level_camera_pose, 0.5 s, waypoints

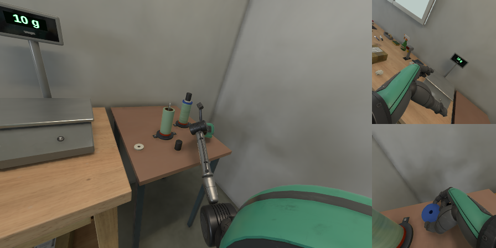R 166 364 701, -22 57 79, 96 0 27, 35, tips 15 11 124, 15 78 125, 6 44 71, -10 40 63, -21 40 57. L -327 26 87, 14 36 92, 99 5 -17, 96, tips 15 12 123, 21 -106 124, 4 -106 125, -13 -107 122, -28 -104 102. Head -48 17. Camera 400, 9 45 89, 98 -20 0
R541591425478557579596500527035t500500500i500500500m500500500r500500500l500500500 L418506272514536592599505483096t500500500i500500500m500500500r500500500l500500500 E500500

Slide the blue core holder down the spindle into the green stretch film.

R540584425476557579595499530020t502530494i503470492m500500494r500501495l500501496
